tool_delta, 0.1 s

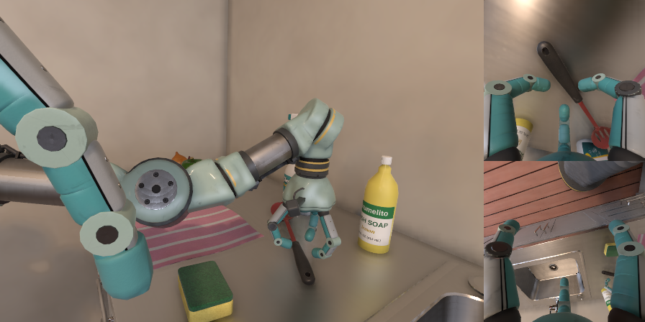R -120 61 62, 0 100 0, 20 0 98, 142, tips 0 -82 147, 71 41 147, -71 41 147. L 129 281 464, 0 100 0, -100 0 0, 47, tips 0 31 133, 28 -16 133, -28 -16 132. Camera 308, 1 23 97, 100 -3 0

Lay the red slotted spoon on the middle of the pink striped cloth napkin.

R500500500 L500500501500500500501t500500501i500500500m500500500
